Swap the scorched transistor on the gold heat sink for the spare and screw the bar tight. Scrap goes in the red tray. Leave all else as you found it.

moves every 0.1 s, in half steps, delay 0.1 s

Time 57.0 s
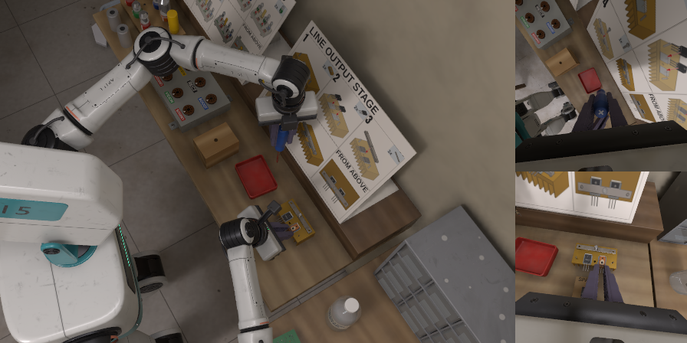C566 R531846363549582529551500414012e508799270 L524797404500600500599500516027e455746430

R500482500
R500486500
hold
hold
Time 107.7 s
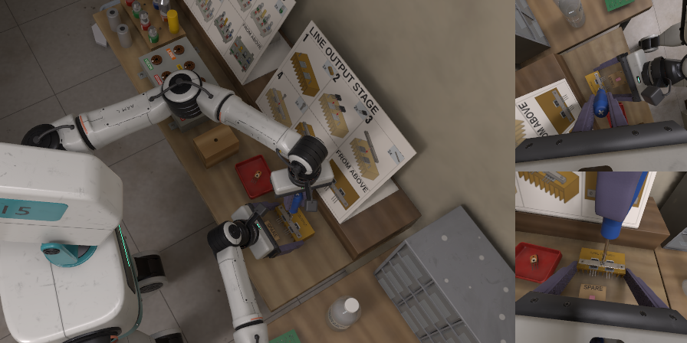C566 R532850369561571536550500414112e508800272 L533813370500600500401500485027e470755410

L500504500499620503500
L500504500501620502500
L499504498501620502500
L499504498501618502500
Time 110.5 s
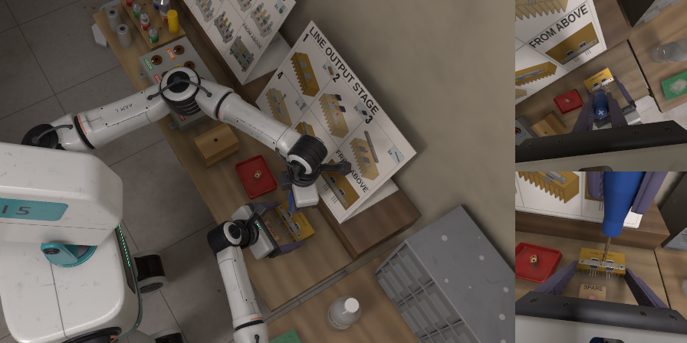C566 R532850369561571536550500414112e507800272 L532812369500600500528500404027e469752410

L500498500500384500500
L502500499500384500500
L502502499500386500500
L500500500500404500500
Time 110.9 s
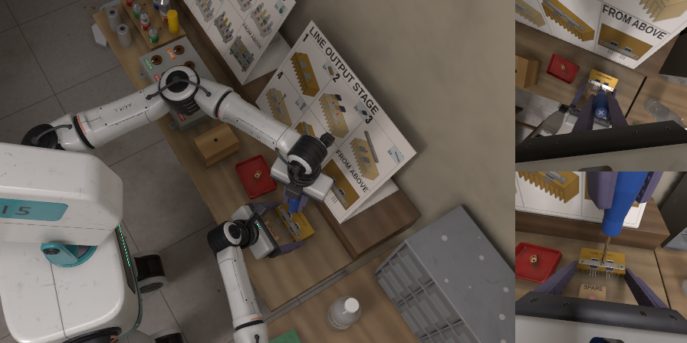C566 R532850369561571536550500414112e508800272 L532812369501600500592499461027e469751409

L500500500500430500500
L500506500500462500500
L500512500500494500500
L501510502500534500500
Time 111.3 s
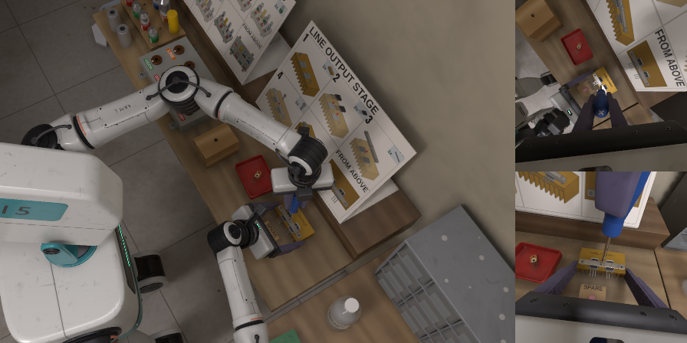C566 R532850369561571536550500414112e508800272 L533812369501600500599499515027e469750409

L500504500500568500500
L500504500500594500500
L498504501500612500500
L498504501500618500500
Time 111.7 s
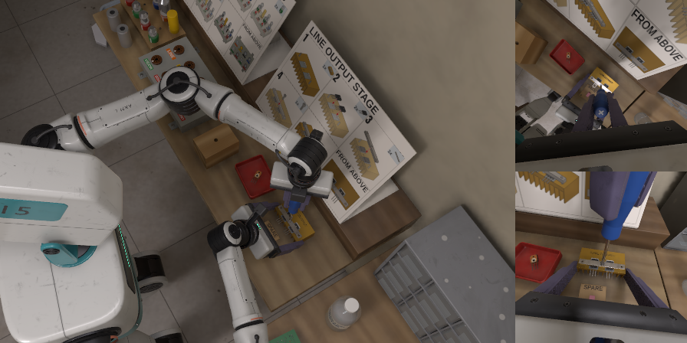C566 R532850369561571536550500414112e507800272 L532813369500600500595500470027e469751409

L500504500500618500500
L500504500500620500500
L500504500500620500500
L500504500500620500500
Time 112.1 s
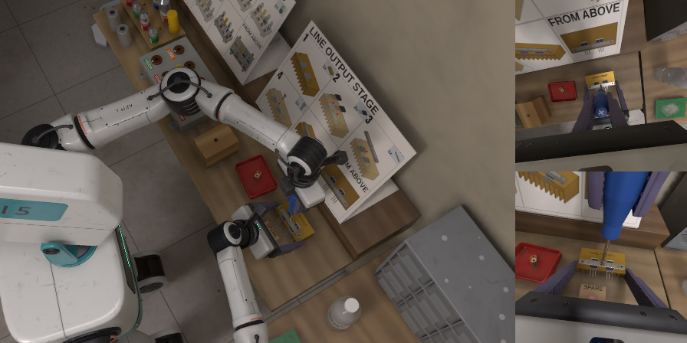C566 R532850369561571536550500414112e508800272 L532813369501600500537500407027e469753410

L500504500500620500500
L500504500500618500500
L500504500500618500500
L500504500499620503500
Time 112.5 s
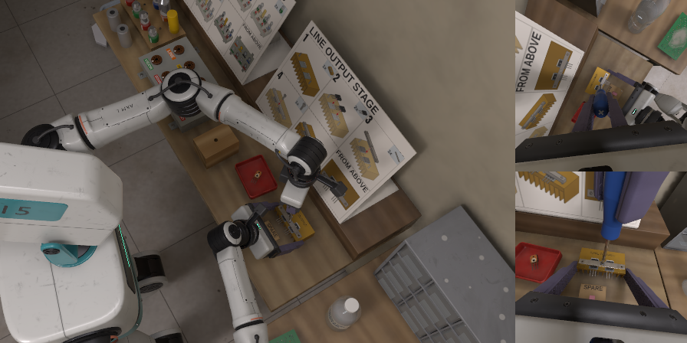C566 R532850369561571536550500414112e508800272 L532813370500600500450500413027e469754410

L500504500499620503500
L499504498500620500500
L499504498500620500500
L500504500500620500500
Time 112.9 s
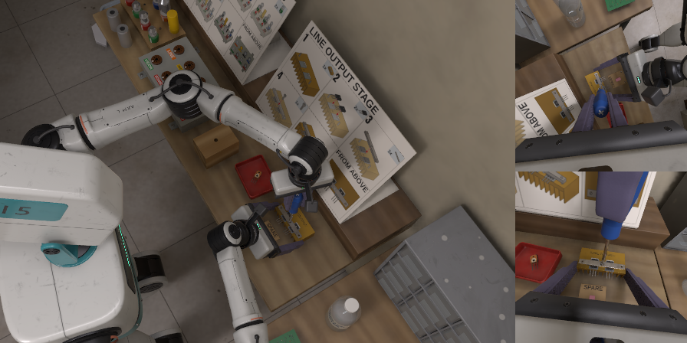C566 R532850369561571536550500414112e508800272 L533813370500600500401500484027e470755410

L500504500499620503500
L500504500501622502500
L499504498500622500500
L499504498500622500500
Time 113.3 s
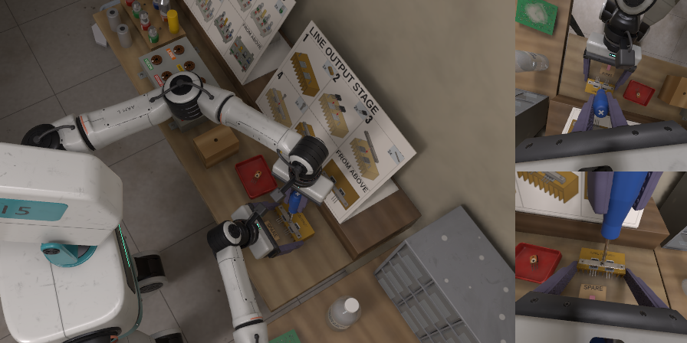C566 R532850369561571535550500413112e507800272 L533813370500600500426500567027e470756409

L499504498501614502500
L499504498501574502500
L498504501500530500500
L498504501
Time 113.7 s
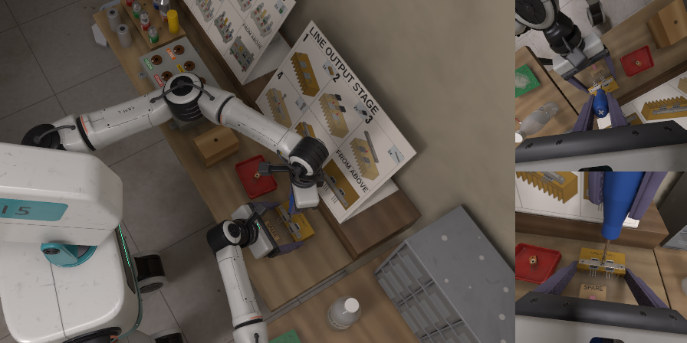C566 R532850369562571535549500413112e507800272 L533813369500600500489500599027e470757409

hold
R500500500500496500516 L500502500501504502500
L500496500501494502500
L498488501501484502500
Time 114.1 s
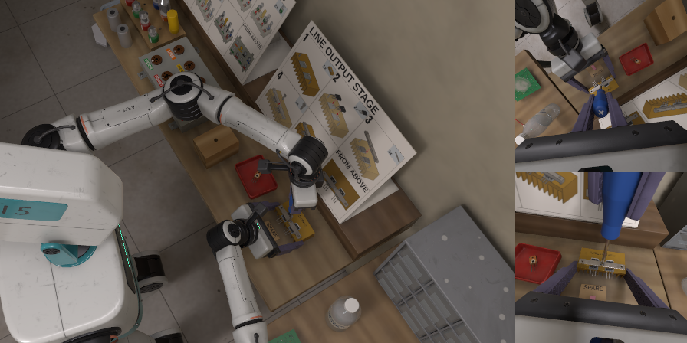C566 R532850369562571535549500413112e507800272 L533813370500600500491500600027e470757409

L496468501500486500500
L493452509500488500500
L479452534500472500500
L464458561500452500500
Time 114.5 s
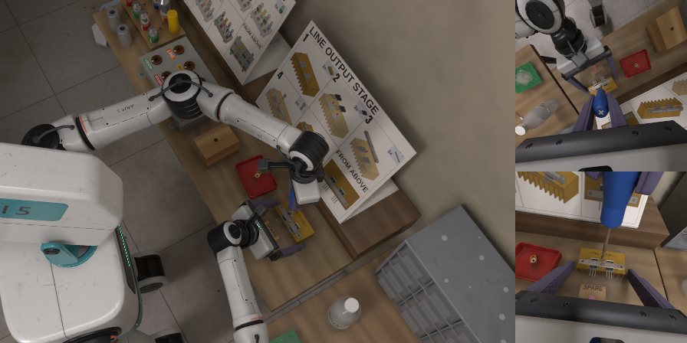C566 R532850369561571536550500414128e508800272 L532807370500600500481500598027e470754409

L452464576500442500500e457478572
L446470577501440502500e447478574
L439478575501442502500e440474573
R500498500 L435488575499444503500e432482574
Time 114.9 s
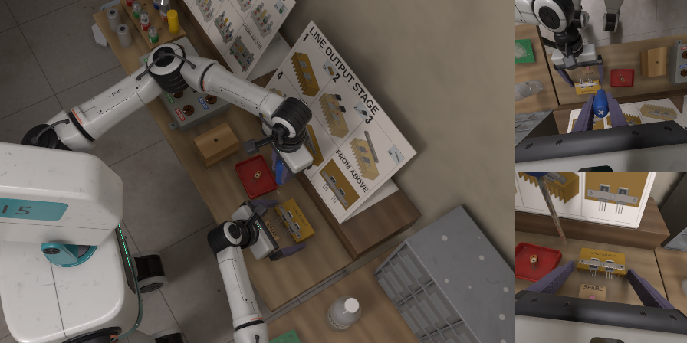C566 R532850369561571536551500414128e508800272 L522799386501600500443500582027e460749424

R495490498 L430494574499448503500e431494570
R490480495 L429500572499450503500e428500564
R486470491 L429500571501450502500
R483460489 L428500569501452502500
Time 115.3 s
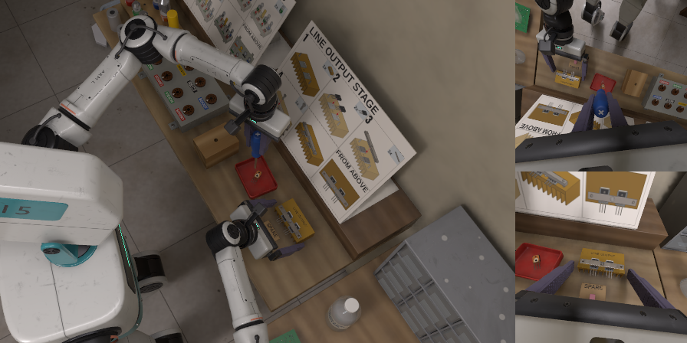C566 R531848369561571536551500414128e508799271 L507797402500600500415500552027e445747440

R483454489498500501500e511474500 L429500571501452502500
R480450488 L429502571499452503500
R479444489497500503500 L435506564499454503500
R479444489496502506500 L444510556501462502500
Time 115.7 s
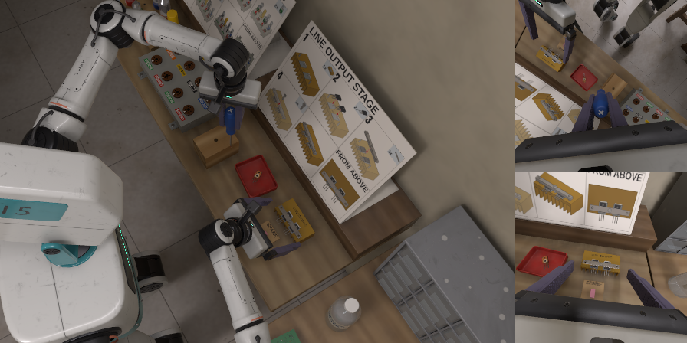C566 R527838366561571536551500414128e510794271 L491798417500600500402500518027e427750451

R480446488495502508500 L466520535503476501500
R481450490495500508500 L488528513
R486460492 L499520503500498500500
R492472495499500503500 L500506500
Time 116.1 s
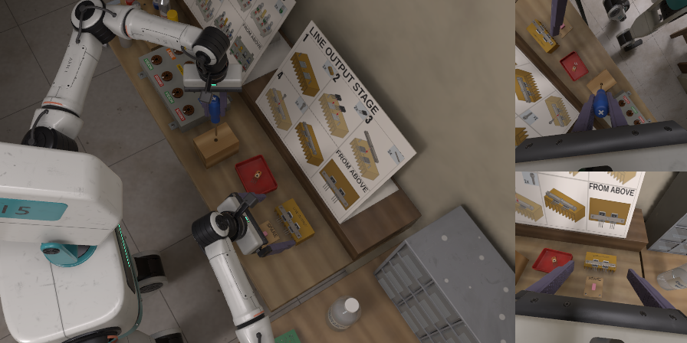C566 R522826364557575533550500414128e511788273 L483802425500600500400500498027e418753455

R495486498
R499496498498500501500
hold
hold
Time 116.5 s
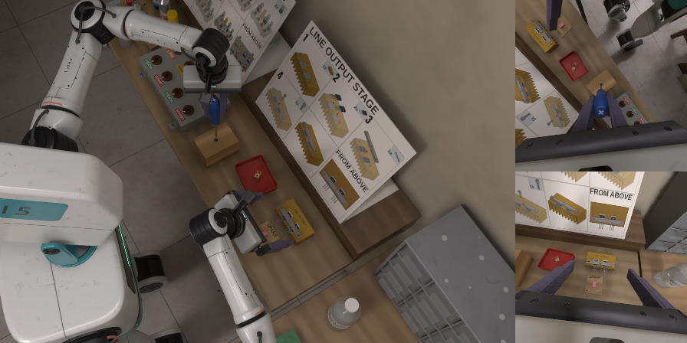C566 R521822363556576532551500414128e512786273 L483803425500600500400500498027e417754455

hold
hold
L497508499
L497518497
L497522499
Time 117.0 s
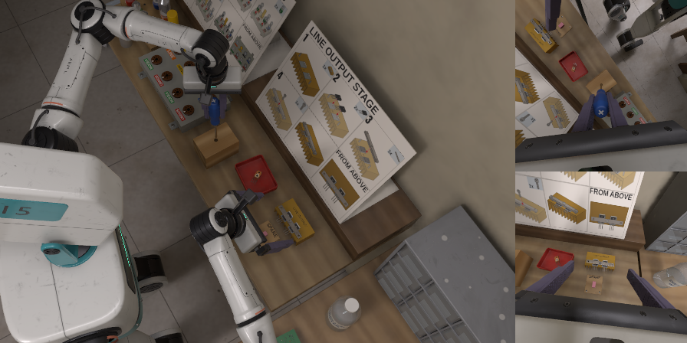C566 R521822363556576532550500414128e512786273 L483804425500600500400500498027e417754456

L498522501
L500526500498500501500
L500532500
L500540500
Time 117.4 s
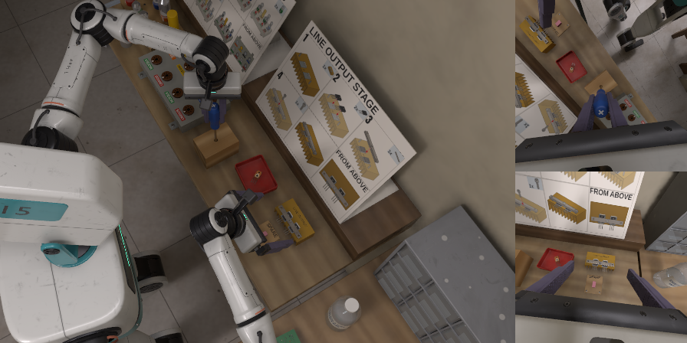C566 R521822363556576532550500414128e512786273 L483810425500600499400500498027e416756456

L500546500e494506502
L500544500e494506502
L500536500
L500526500
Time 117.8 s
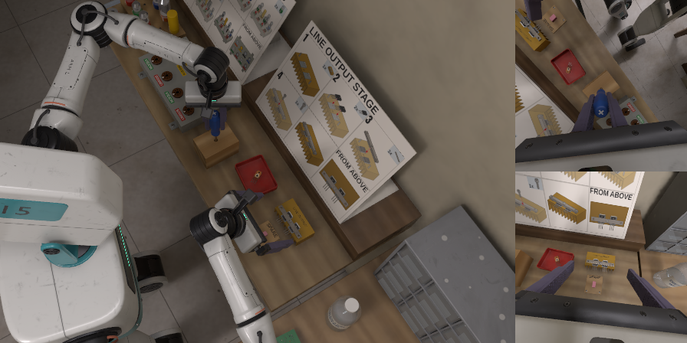C566 R521822363556577532550500414128e512786273 L483819425500600499400500498027e415758457

L500518500
L500510500
hold
hold
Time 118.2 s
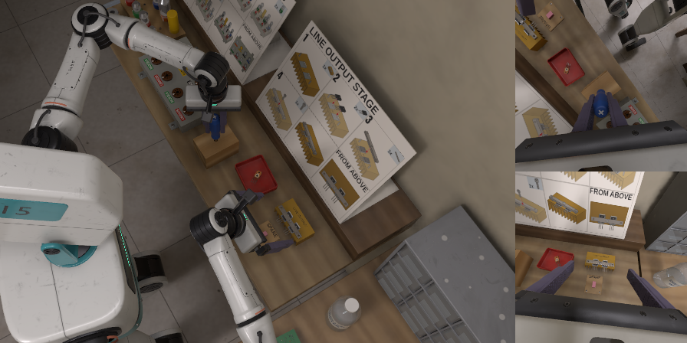C566 R521822363556576532550500414128e512786273 L483823425500600499400500498027e415760457

L500500500500500500540
L500500500500500500540
L500500500500500500540
L500500500500500500540
L500500500500500500530
hold
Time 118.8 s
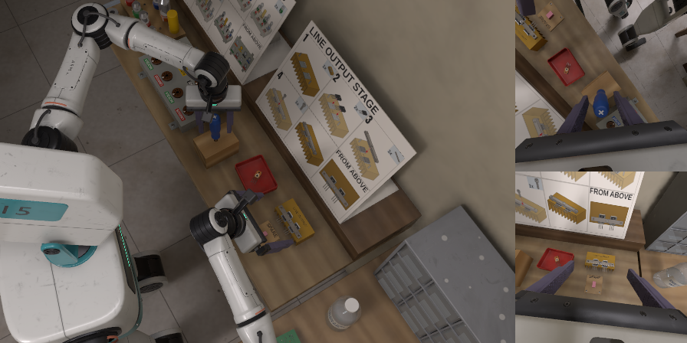C566 R521822363556576532550500414128e512786273 L483823425500600499400500498067e415760457

hold
hold
L500494500
L500482500
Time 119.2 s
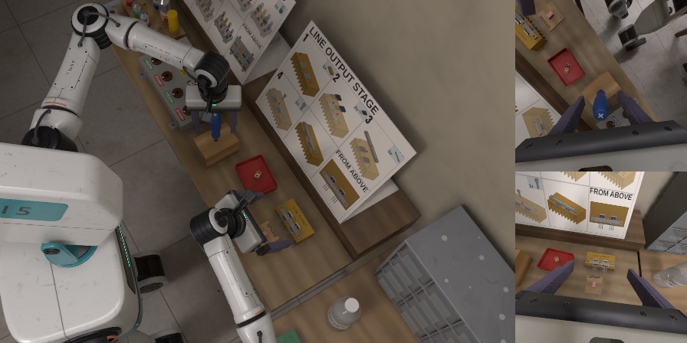C566 R521822363556576532550500414128e512786273 L483823425500600499400500498080e415760457

L500466500
L500450500
L500436500
L500422500502500499500
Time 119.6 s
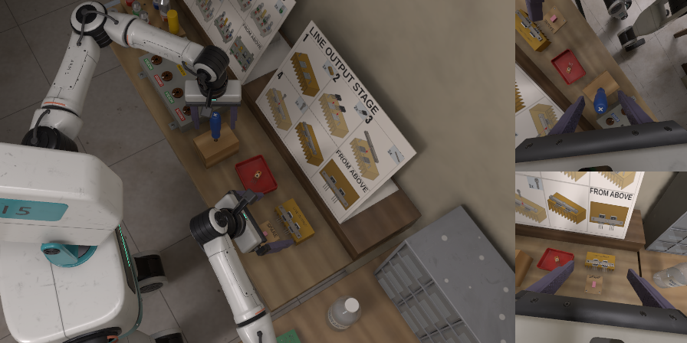C566 R521822363556576532550500414128e512786273 L483815425500600499400500498080e415758457

L497422497505500492500
L492434495510500481500
L488450496513498473500
L490462495514500471500
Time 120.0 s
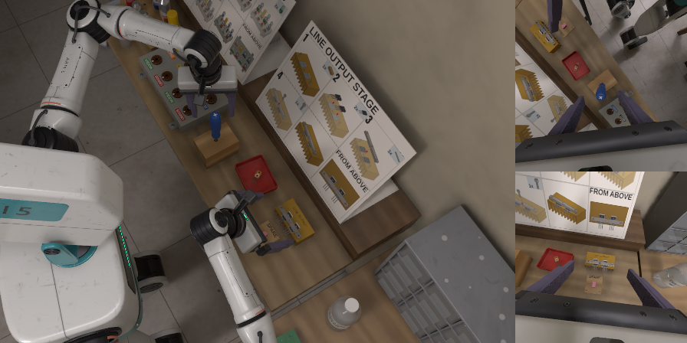C566 R521822363556576532550500414128e512786273 L482799425507600503400507498080e414753456

L489468494514500471500
L489470494514500471500
L490472495513500473500e462496502
L492476495513500478500
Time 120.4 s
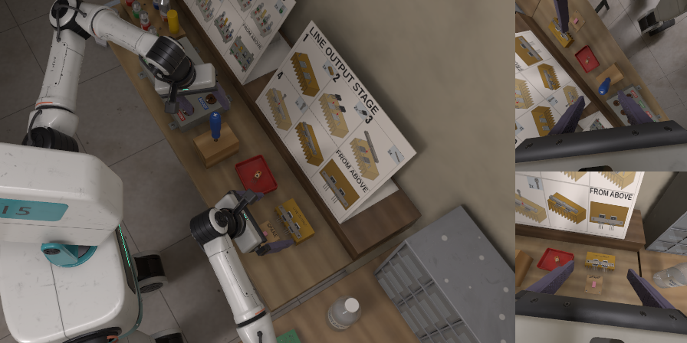C566 R521822363556577532551500414128e512786273 L480791423530594515405530500080e404753457

L494480496511500483500
L495486498506500487500
L496492500503500492500
hold
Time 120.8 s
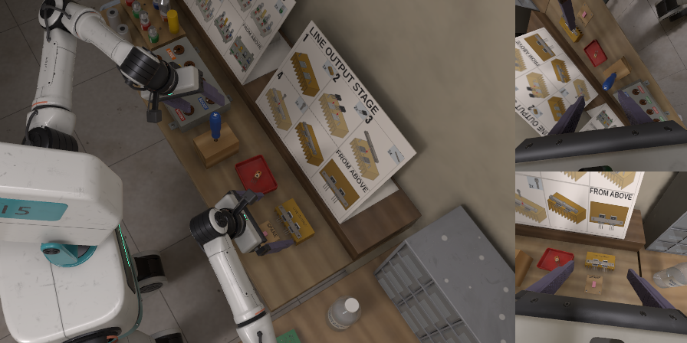C566 R521822363556577532550500414128e512786273 L478787423543588522410544503080e399753458

hold
hold
hold
hold
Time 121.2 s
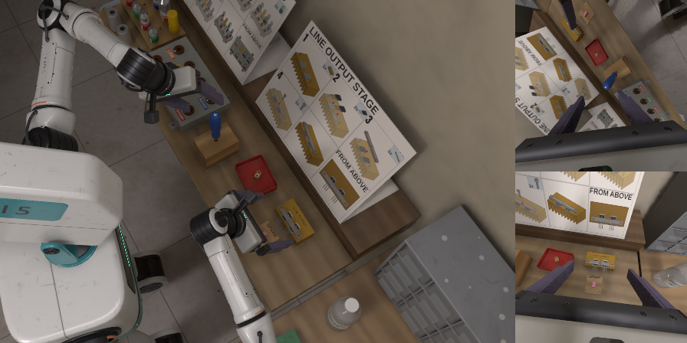C566 R521822363556576532550500414128e512786273 L478787423544587523411545503080e398753458

hold
hold
hold
hold
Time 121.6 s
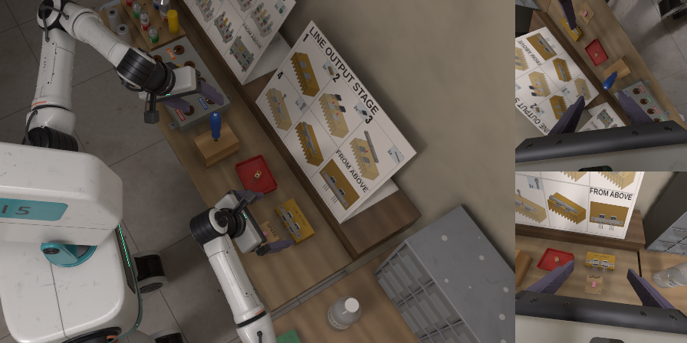C566 R521822363556576532550500414128e512786273 L478787423544587523411545503080e398753458

hold
hold
hold
hold
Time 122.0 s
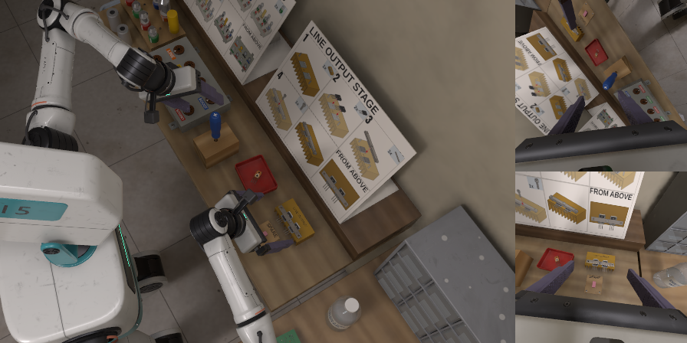C566 R521822363556576532550500414128e512786273 L478787423544587522411545503080e398753458

done
